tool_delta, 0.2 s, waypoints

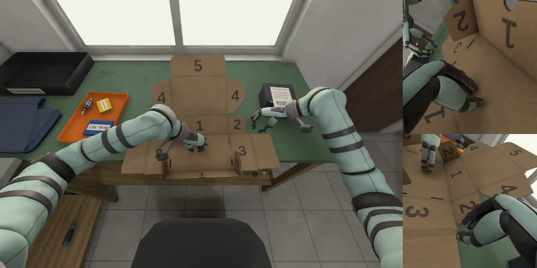R 209 456 305, -24 95 -17, -80 -10 59, 13, tips 13 26 105, 18 52 105, 3 52 105. L -20 486 233, -5 100 6, -99 -4 -11, 13, tips 13 -26 105, 18 -52 106, 3 -52 106. Base. Head 0 45. Camera 1263, 0 85 52, 100 0 0

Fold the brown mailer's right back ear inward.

R468534500529535515501t500500500i500500500m500500500 L501501507499501500504t499501500i501490502 B500500500
